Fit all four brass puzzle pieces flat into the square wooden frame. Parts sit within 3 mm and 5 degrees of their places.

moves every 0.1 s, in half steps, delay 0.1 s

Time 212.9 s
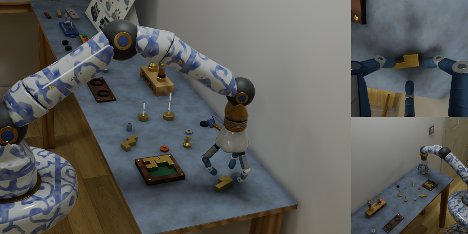C529 R552710549499600500600501510055t500464637i530517637m469518637e477617547

hold
hold
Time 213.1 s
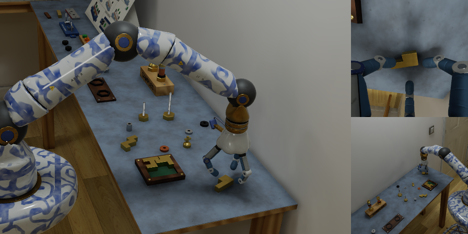C529 R553711549500600500600500507055t500464637i530517637m469518637e477617547

R500514500500500500500t500506496i496498496m504497496e503510508
R502528498
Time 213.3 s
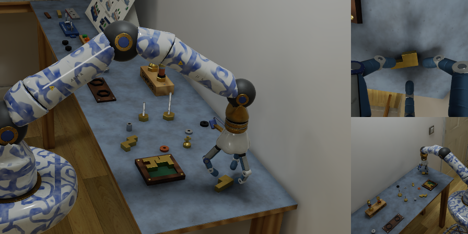C529 R553711549500600500600500507055t500464637i530517637m469518637e477617547

R502532498
R500526498i497498499m503498499
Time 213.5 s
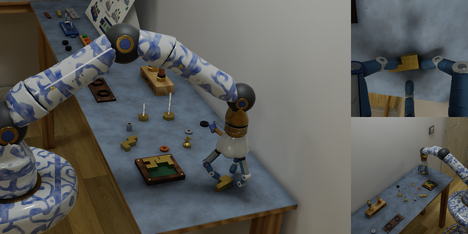C529 R553715549500600500600500507046t500469634i527516633m473516634e478619548

R498518500i496497499m503498499
Ri495497499m505497499
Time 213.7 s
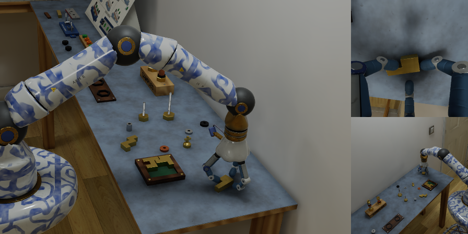C529 R553717548500600500600500507044t500470633i526515633m474515633e479620548

Rt500502500i495497500m505497500
R500500500i499500500m505498500
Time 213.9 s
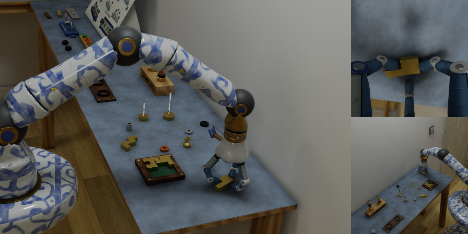C529 R553718549500600500600500507040t500470633i523513633m476513633e479621548

Rt500504500i501501500m505498500
Rt500506500m505497500
